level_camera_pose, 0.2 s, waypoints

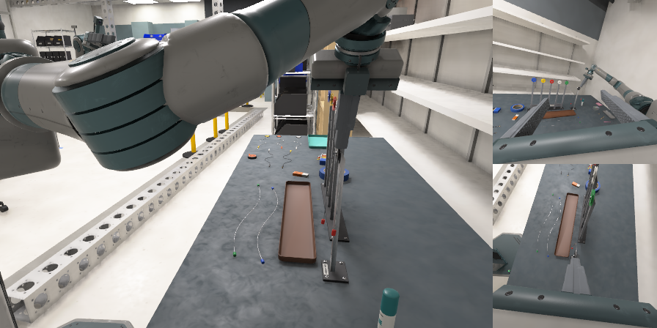R 174 156 568, 6 91 41, 99 0 -15, 0. L -373 -20 1082, 81 7 -58, -52 -36 -78, 128. Camera 469, 0 33 94, 100 1 0
R544539392506591541599500485000 L407495520581507442448464422128

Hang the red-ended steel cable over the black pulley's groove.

R544540391
